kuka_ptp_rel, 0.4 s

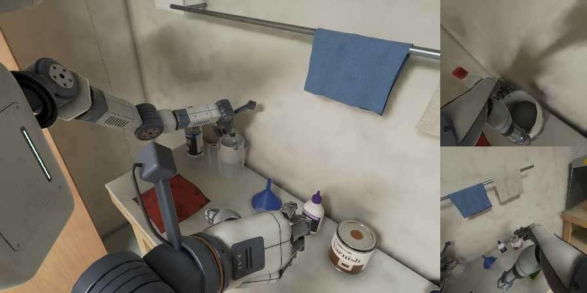R joints 34 37 -22 127 -121 69 -111, 437 -24 1356, 0 80 -59, 100 3 3, 96, tips 15 -12 123, 21 106 124, 4 106 125, -13 107 122, -28 104 102. L joints 27 38 10 45 -8 -67 89, 408 611 1046, 21 5 -98, 30 -95 2, 90, tips 15 16 121, 21 -90 125, 5 -89 126, -13 -87 122, -27 -84 109. Torso joints 860. Camera 408 -276 1659, -4 80 -59, 100 3 -2

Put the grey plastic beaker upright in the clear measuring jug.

L: PTP_REL {A1 0.31, A2 -0.14, A3 -0.17, A4 -0.88, A5 -0.23, A6 0.64, A7 0.23}
L: GRIP(76.0)
L: SET_thumb({thumb_x 2.5, thumb_y 9.5, thumb_z -0.1})
L: SET_index({index_x 0.1, index_y -11.6, index_z 2.1})
L: SET_middle({middle_x -0.5, middle_y -7.3, middle_z 1.8})
L: SET_ring({ring_x 0.2, ring_y -3.8, ring_z 0.2})
L: SET_little({little_x 0.0, little_y 1.0, little_z 0.0})
